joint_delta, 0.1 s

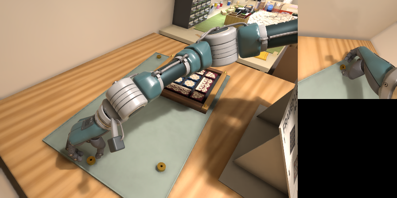R joints 67 1 -83 63 39 -55 47, 644 177 56, 4 2 -100, 91 41 4, 32, tips 15 23 125, 24 70 125, 6 70 126, -10 40 66, -22 39 59. Torso joints 663. Base. Camera 407 396 522, 23 -71 -66, -94 -34 3

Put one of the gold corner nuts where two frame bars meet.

R493500499495493505504501t500500500i500500500m500500500r500500500l500500500
